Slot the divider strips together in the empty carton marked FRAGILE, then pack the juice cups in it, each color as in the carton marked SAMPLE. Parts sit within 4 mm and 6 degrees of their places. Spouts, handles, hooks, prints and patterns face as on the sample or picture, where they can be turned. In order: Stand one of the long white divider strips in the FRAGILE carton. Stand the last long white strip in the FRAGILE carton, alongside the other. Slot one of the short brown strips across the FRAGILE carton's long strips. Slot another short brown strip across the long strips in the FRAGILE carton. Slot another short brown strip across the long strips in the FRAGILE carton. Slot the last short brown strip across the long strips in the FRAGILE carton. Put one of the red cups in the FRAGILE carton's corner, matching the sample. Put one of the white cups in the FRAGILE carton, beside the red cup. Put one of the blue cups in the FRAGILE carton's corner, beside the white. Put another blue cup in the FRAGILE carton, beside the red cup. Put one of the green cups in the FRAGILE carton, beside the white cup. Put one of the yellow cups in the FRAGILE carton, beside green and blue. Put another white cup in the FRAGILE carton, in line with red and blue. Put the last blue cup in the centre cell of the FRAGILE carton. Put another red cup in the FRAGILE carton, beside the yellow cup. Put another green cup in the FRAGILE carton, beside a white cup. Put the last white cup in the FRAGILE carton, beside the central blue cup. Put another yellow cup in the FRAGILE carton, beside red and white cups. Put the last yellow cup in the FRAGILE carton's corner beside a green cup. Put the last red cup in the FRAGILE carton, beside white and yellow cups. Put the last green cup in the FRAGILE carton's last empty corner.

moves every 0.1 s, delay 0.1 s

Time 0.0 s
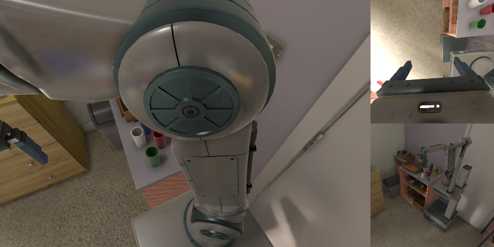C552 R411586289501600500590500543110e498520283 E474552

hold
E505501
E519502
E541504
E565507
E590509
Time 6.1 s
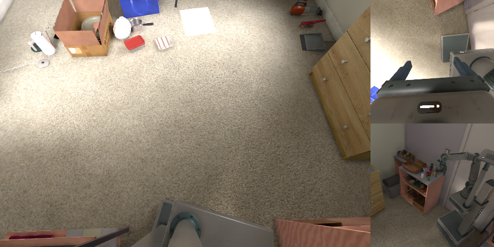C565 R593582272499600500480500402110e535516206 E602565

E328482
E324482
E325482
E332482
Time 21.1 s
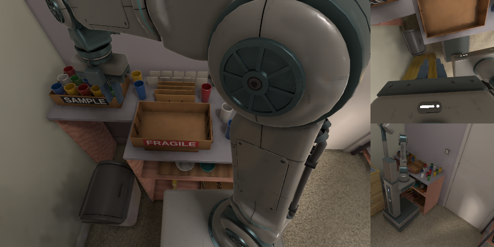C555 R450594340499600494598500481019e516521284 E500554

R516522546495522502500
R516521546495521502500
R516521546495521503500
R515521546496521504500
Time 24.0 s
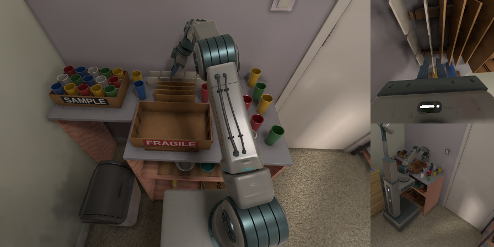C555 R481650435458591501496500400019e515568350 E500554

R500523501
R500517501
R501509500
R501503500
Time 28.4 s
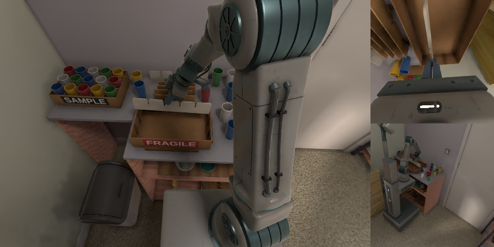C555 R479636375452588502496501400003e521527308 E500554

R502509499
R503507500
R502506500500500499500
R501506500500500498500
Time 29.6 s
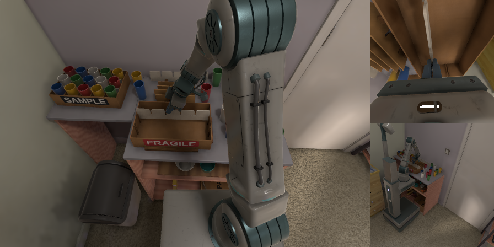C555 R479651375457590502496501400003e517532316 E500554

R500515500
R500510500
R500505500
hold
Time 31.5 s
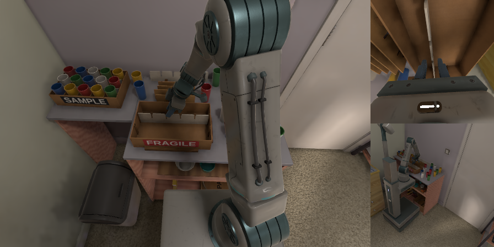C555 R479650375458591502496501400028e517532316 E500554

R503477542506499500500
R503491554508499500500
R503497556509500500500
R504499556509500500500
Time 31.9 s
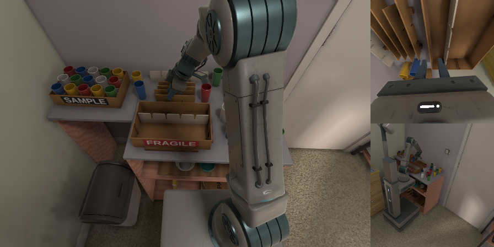C555 R480639391458590509497509400028e517532316 E500554

R504500556509499500500
R503500556509499500500
R503499556510500500500
R503499557510500500500
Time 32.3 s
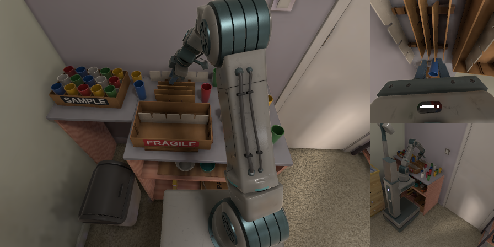C555 R481639415458589520498521402028e516541328 E500554

R504501556509500500500
R504505553508500500500
R503509547507500500500
R502514531505500500500
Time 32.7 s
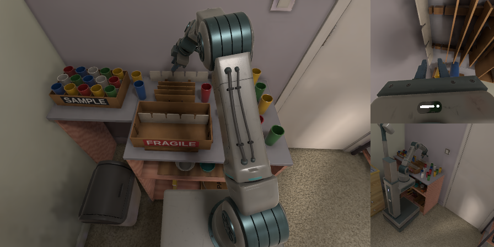C555 R482640438459586531499533406028e516553340 E500554

R501517514
R500511504501500501500
hold
hold
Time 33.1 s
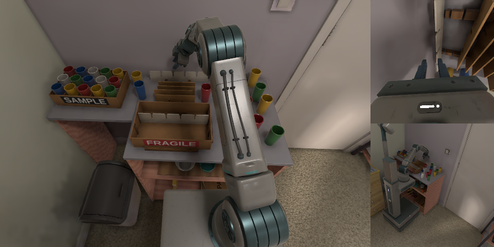C555 R483645447458584534499537407028e517561346 E500554

hold
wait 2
R499500499
hold
hold
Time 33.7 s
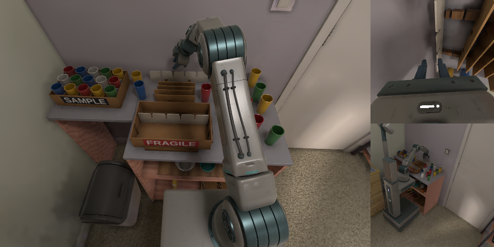C555 R483645447458584534499537407028e517561346 E500554

hold
R501508500
R501517499
R501525499
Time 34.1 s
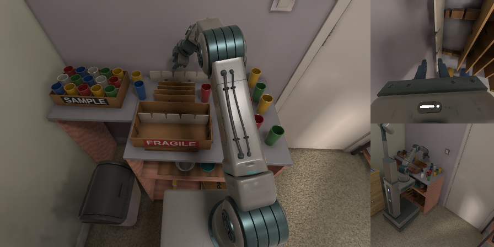C555 R483646447458584534499537407028e517561346 E500554

R501526500
R501523500
R500517500
R500509500
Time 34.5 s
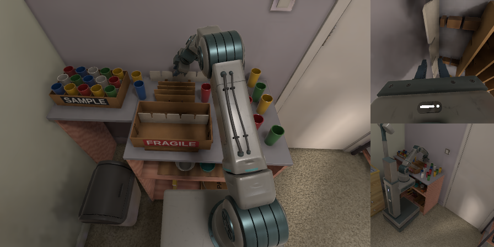C555 R483657446458584534499537407028e517565349 E500554

hold
hold
hold
hold
R500499500500500500472
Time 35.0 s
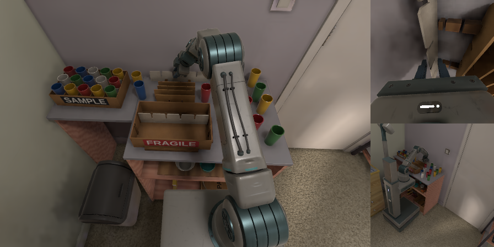C555 R483660446458584534499537407028e518567350 E500554

hold
hold
hold
hold
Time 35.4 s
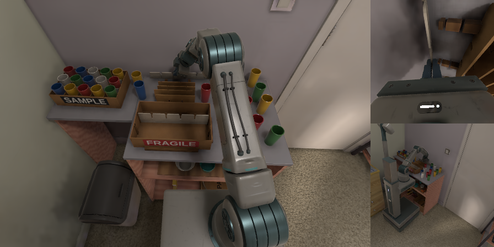C555 R483659446458584534499537407003e518567350 E500554

hold
R500492500
R500481500
R500470499
R500462499
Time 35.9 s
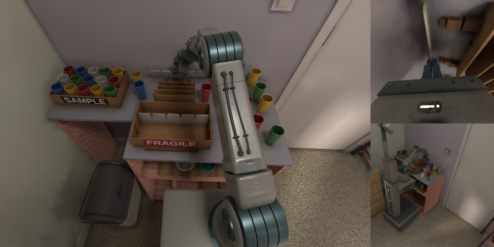C555 R483656447458584534499537407003e517565349 E500554

R500455500
R500451498
R499456486499500500500e495476480
R499465472498500500500
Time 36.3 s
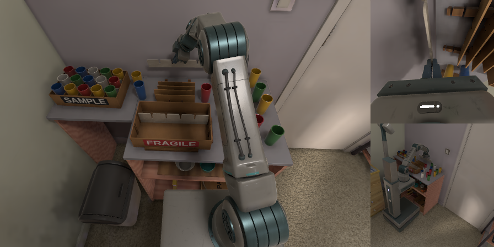C555 R483637446458584534499537407003e517557343 E500554

R497481458495500500500
R497493450493500501500
R497500447492500501500
R497501446492500501500
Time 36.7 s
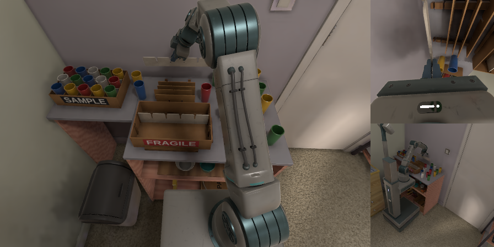C555 R482627430457586530498532405003e516544331 E500554

R497501446492500501500
R496501446492500501500
R497501445492500501500
R497501445492500502500
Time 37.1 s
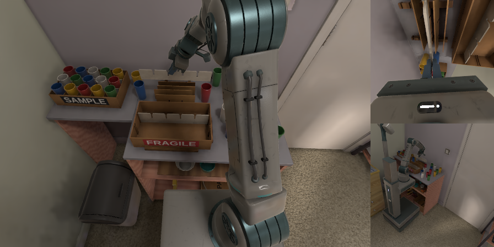C555 R481627407456587520497521402003e518533318 E500554

R497501446492500502500
R497501447492500501500
R496501446492500501500
R496501447492500501500
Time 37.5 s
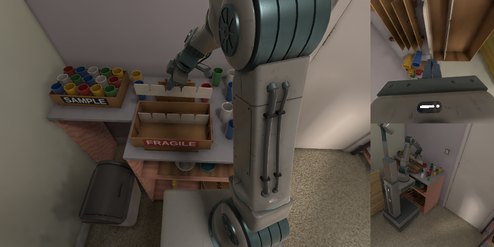C555 R480628384454588511496510401003e521526306 E500554

R497506451494499501500
R498511458495500501500
R499516473
R500517487
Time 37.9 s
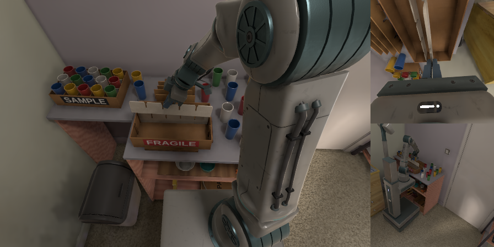C555 R478630363452588503496501400003e524522295 E500554

R500511497
R500504500
hold
hold
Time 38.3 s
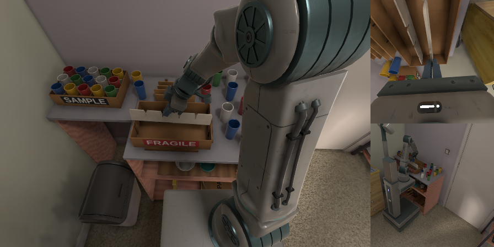C555 R478635360452588502496500400003e523522296 E500554

R500502500
R501505499
R501509499
R502510500
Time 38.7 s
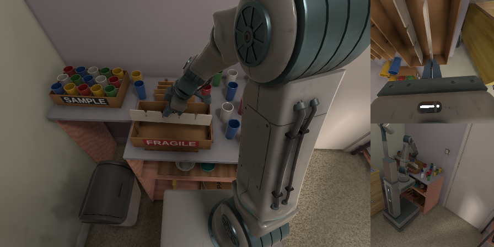C555 R478636359452588502496500400003e523523297 E500554

R503509500
R503507500
R502506499500499499500
R501506500500499498500
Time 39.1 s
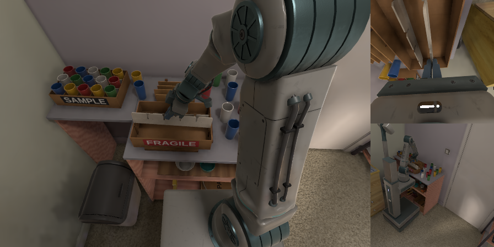C555 R479640359452588502496500400003e523524300 E500554

R500506500500500497500
R499508500500500497500
R498512500500500497500
R497516500500500497500
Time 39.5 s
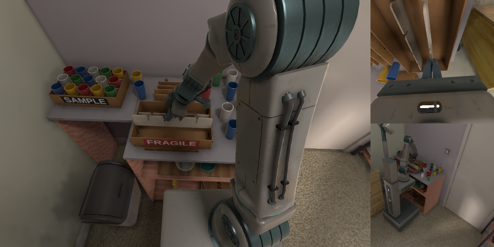C555 R479643359455590502497500400003e521524301 E500554

R497521500
R499524500
R500523500
R500520500
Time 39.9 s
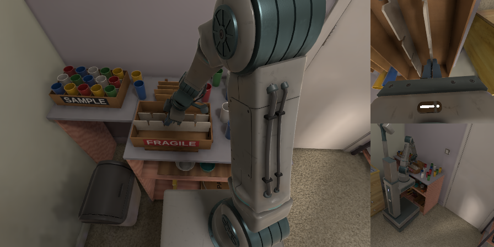C555 R478651359458591502497500400003e519527308 E500554

R500515500
R501510500
R500504500
hold
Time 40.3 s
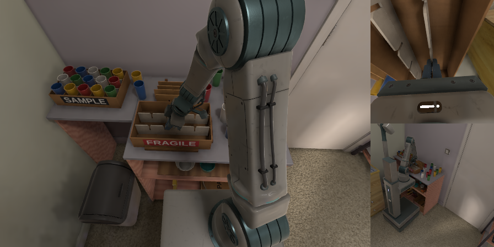C555 R478658359457590502497501400003e518530313 E500554

R500503500
hold
R500503500499500499519
hold
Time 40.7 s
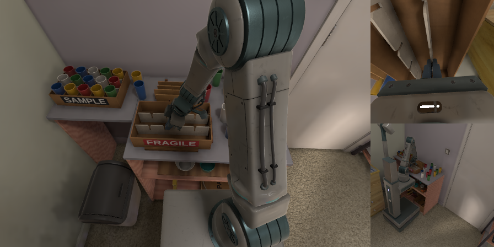C555 R478658360457590502497501400003e518530313 E500554

R500502500500500500500
hold
hold
hold
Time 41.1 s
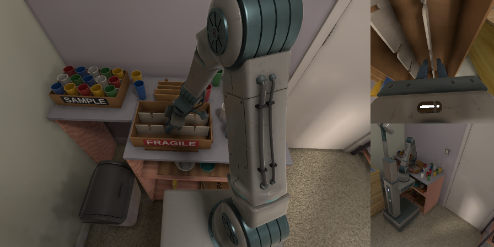C555 R478659359458591502496500400022e518531314 E500554

R500489500
R500478500
R500465502500500499500
R501459508500500497500
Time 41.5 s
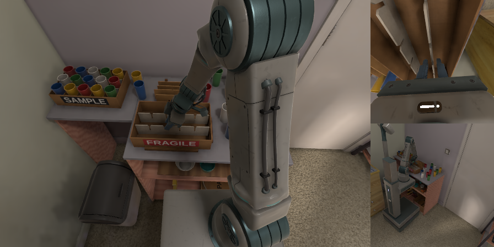C555 R478652359458591502497500400022e518529310 E500554

R502466524500500492500
R504479541499500488500
R504492552499500486500
R505499555499501485500
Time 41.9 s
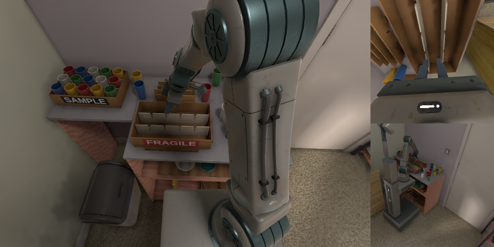C555 R479640372470595501497500400022e516526304 E500554

R505501554500501485500
R505502554500500486500
R505507551500500487500
R504513544500500489500
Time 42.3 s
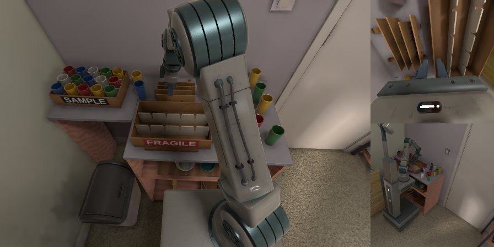C555 R482640395491600500496500400022e505537318 E500554

R502518527500500493500
R501518511
R501511502
R500504500501500500500
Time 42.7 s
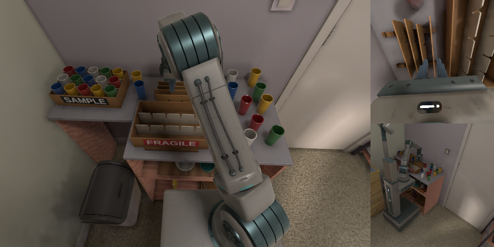C555 R482647405500600499496499400022e498548328 E500554

hold
hold
R501507499
R501516498
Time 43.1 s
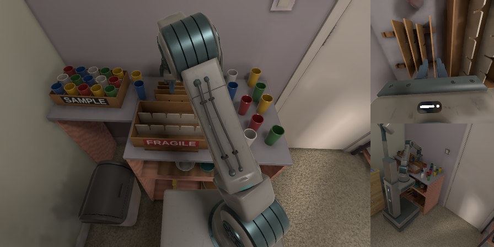C555 R482648405500600500496500400022e498548328 E500554

R501524498
R501527499
R501523500
R500517500
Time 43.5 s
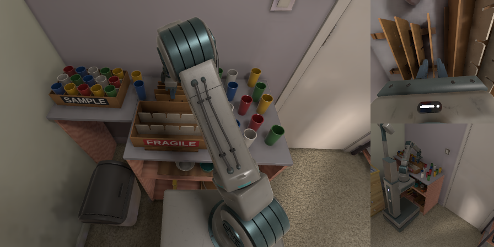C555 R483658404500600500496500400022e497551331 E500554

R500509500
hold
hold
hold
R500500499500500500478
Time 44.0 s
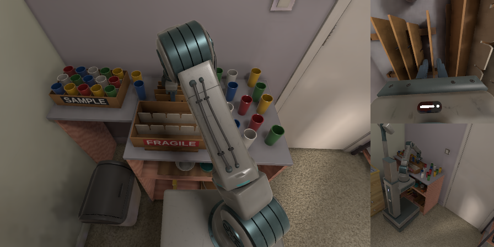C555 R483662404500600500496500400022e496553332 E500554

hold
hold
hold
hold
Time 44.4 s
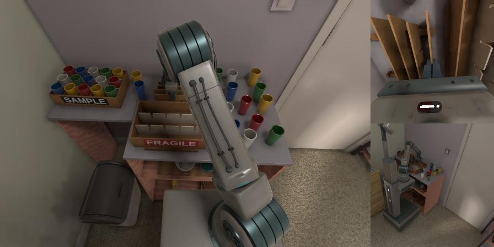C555 R483662404500600500496500400003e496553332 E500554

hold
R500490500
R500479500
R501467500
R500459499
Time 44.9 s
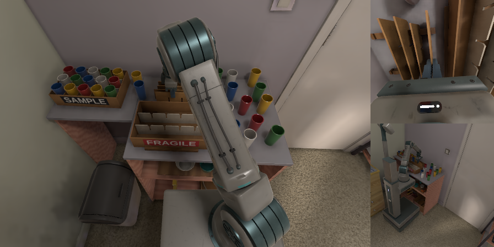C555 R483656404500600500496500400003e497551331 E500554

R496456493500498500500
R492460486500494500500
R488475480500483500500
R486490477500472500500
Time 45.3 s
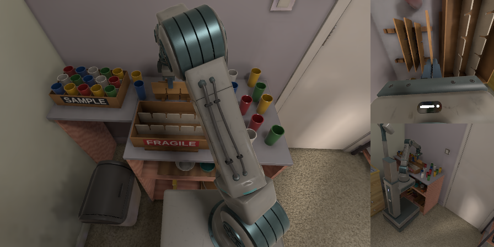C555 R480638400500600501503501400003e499543323 E500554

R486498476500467500500
R486499475500466500500
R486499476500466500500
R486500476499466499500
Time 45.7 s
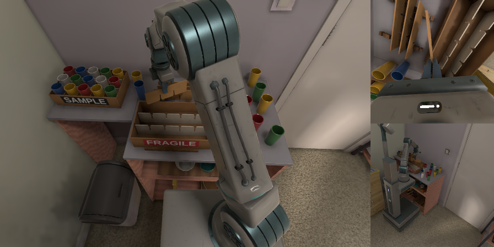C555 R474637390500600501550501413003e502537317 E500554

R487500476499466499500
R486500476500466500500
R486500476500466500500
R487500476500467500500
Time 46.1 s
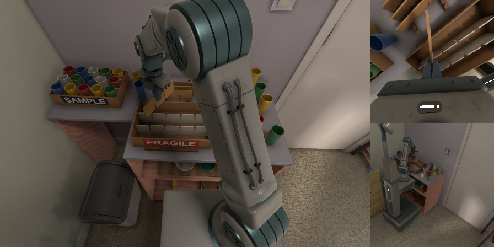C555 R468637380500600500586500449003e504534313 E500554

R486501475500467500500
R486502475500469500500
R488505478500480500500
R490507483499492500500
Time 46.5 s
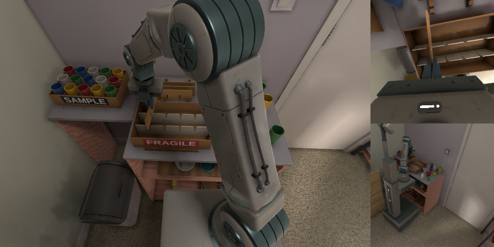C555 R462638369500600500600500493003e506531309 E500554

R495505491
R498502497
R500500500500500500500
hold
R501501500
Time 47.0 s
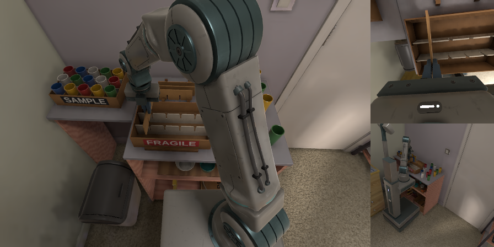C555 R460640366500600500600500496003e505531308 E500554

R501504500
R500508500
R500511500
R500514500
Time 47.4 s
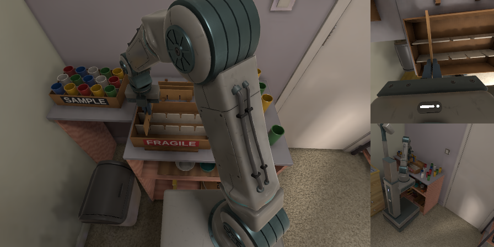C555 R460642366500600500600500496003e504532308 E500554

R500516500
R500518500
R500523500
R500527500
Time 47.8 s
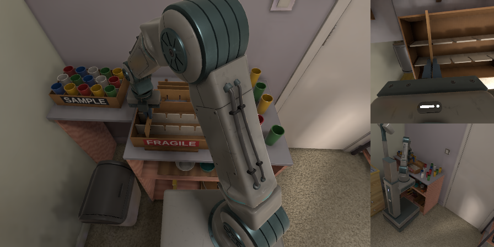C555 R460649366500600500600500496003e502534311 E500554

R500526500
R500522500
R501516500
R500511501
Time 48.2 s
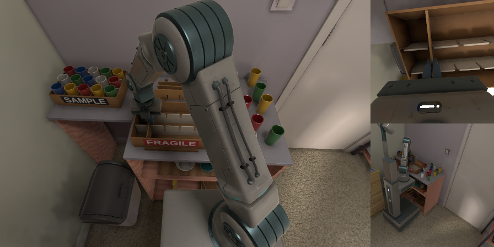C555 R460659366500600499600500496003e499538316 E500554

R500506500
hold
hold
hold
hold
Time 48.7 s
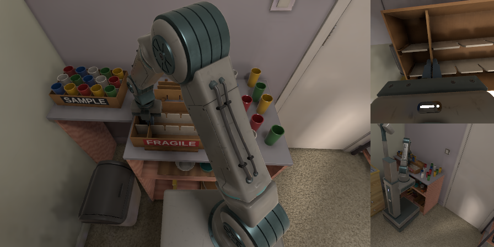C555 R460661366500600499600500496003e498539317 E500554

hold
hold
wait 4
R500502500501500500519
Re497500498
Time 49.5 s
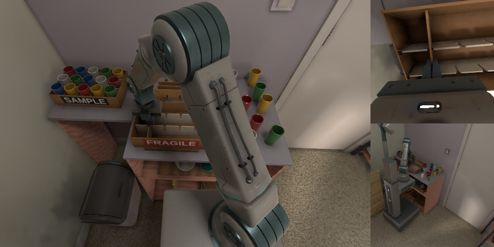C555 R460661366500600499600500496003e498539317 E500554

hold
hold
hold
hold
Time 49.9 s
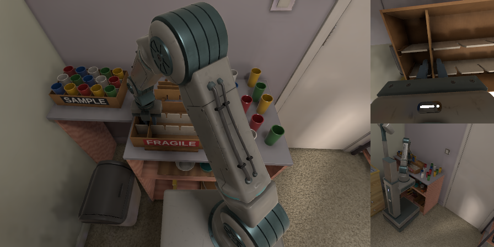C555 R460661366500600500600500496022e497539316 E500554

R500489500500500500497
R501477500500499500500
R501463501500496500500
R502456504500492500500
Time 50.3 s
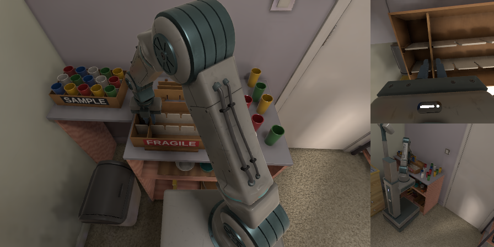C555 R461655366500600500600500498019e499537314 E500554

R507462514500482500500
R514474525500472500500
R517487534500467500500
R519495537500466500500
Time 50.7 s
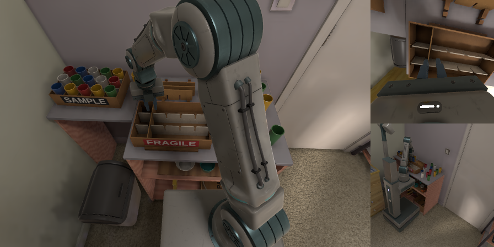C555 R464640373500600500596500528019e506533312 E500554

R519499537500465499500
R519500538500465499500
R519500537500465500500
R519501537500465500500
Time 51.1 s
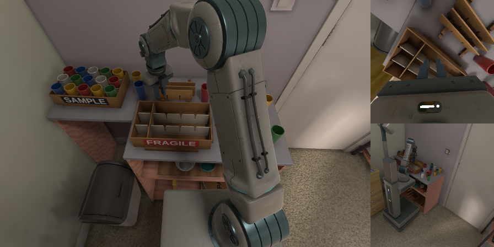C555 R472640389500600500569500572019e512537322 E500554

R519501537500466500500
R519501537501466500500
R519505537501468500500
R518511534500472500500
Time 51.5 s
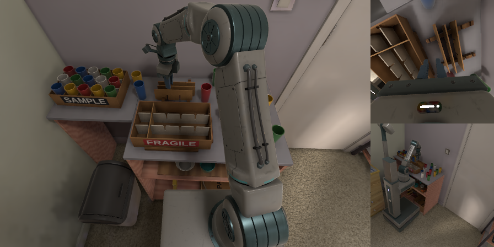C555 R481640405500600500525500597019e518545333 E500554

R511518522500482500500
R505520509501492500500
R500512501
hold
